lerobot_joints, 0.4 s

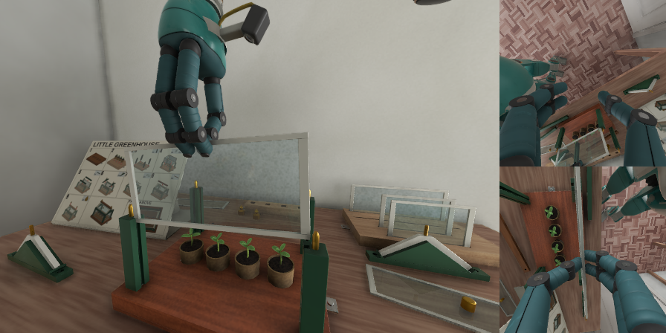R joints 113 49 -79 99 117 -90 -67, 400 -55 246, -9 2 -100, -77 63 9, 0, tips 0 -7 143, 12 7 145, -12 8 145. L joints 115 89 -73 123 -57 100 77, 315 255 312, 0 0 -100, 97 26 0, 45, tips 0 32 146, 12 -31 147, -12 -31 147. Torso joints 482. Base. Head -22 8. Camera 194 -35 248, 92 -37 -14, -37 -93 0
{"right_j1.pos": 113.3, "right_j2.pos": 49.0, "right_j3.pos": -79.3, "right_j4.pos": 98.8, "right_j5.pos": 116.8, "right_j6.pos": -90.1, "right_j7.pos": -66.9, "right_grip.pos": 0, "right_thumb_x.pos": 0.0, "right_thumb_y.pos": -7.0, "right_thumb_z.pos": 143.0, "right_index_x.pos": 11.5, "right_index_y.pos": 7.4, "right_index_z.pos": 144.7, "right_middle_x.pos": -11.5, "right_middle_y.pos": 7.6, "right_middle_z.pos": 144.9, "left_j1.pos": 115.1, "left_j2.pos": 89.1, "left_j3.pos": -72.6, "left_j4.pos": 123.2, "left_j5.pos": -56.7, "left_j6.pos": 99.7, "left_j7.pos": 77.3, "left_grip.pos": 36, "left_thumb_x.pos": 0.0, "left_thumb_y.pos": 31.5, "left_thumb_z.pos": 145.6, "left_index_x.pos": 11.5, "left_index_y.pos": -30.6, "left_index_z.pos": 146.6, "left_middle_x.pos": -11.5, "left_middle_y.pos": -30.9, "left_middle_z.pos": 146.9, "t1.pos": 482.0, "forward.pos": 0.0, "left.pos": 0.0, "turn_left.pos": 0.0, "pan.pos": -21.9, "tilt.pos": 8.0}

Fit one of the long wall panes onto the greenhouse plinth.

{"right_j1.pos": 112.2, "right_j2.pos": 50.1, "right_j3.pos": -79.1, "right_j4.pos": 101.0, "right_j5.pos": 115.4, "right_j6.pos": -87.9, "right_j7.pos": -66.2, "right_grip.pos": 0, "right_thumb_x.pos": 0.0, "right_thumb_y.pos": 17.8, "right_thumb_z.pos": 127.2, "right_index_x.pos": 11.5, "right_index_y.pos": -13.3, "right_index_z.pos": 133.8, "right_middle_x.pos": -11.5, "right_middle_y.pos": -13.3, "right_middle_z.pos": 133.9, "left_j1.pos": 115.1, "left_j2.pos": 89.1, "left_j3.pos": -72.6, "left_j4.pos": 123.2, "left_j5.pos": -56.7, "left_j6.pos": 99.7, "left_j7.pos": 77.3, "left_grip.pos": 36, "left_thumb_x.pos": 0.0, "left_thumb_y.pos": 31.7, "left_thumb_z.pos": 145.6, "left_index_x.pos": 11.5, "left_index_y.pos": -31.2, "left_index_z.pos": 146.6, "left_middle_x.pos": -11.5, "left_middle_y.pos": -31.1, "left_middle_z.pos": 146.9, "t1.pos": 482.0, "forward.pos": 0.1, "left.pos": 0.0, "turn_left.pos": 0.0, "pan.pos": -21.9, "tilt.pos": 8.0}
